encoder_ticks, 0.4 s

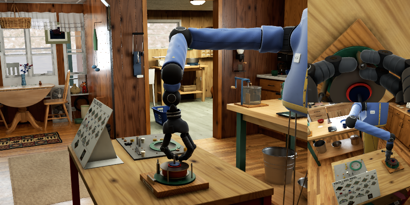R joints 94 16 -112 95 -66 8 21, 727 45 920, -9 8 -99, -84 53 12, 4, tips 0 -14 158, 15 12 160, -15 12 160. Torso joints 796. Base. Camera 1013 1394 1396, -13 -98 -17, -99 14 -3
3122,2234,776,3132,1299,2140,2289,4,0,-14,158,15,12,160,-15,12,160,796,0,0,2048

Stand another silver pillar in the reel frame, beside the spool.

3122,2234,777,3132,1299,2140,2290,15,0,-19,159,15,18,160,-15,18,160,795,0,0,2048
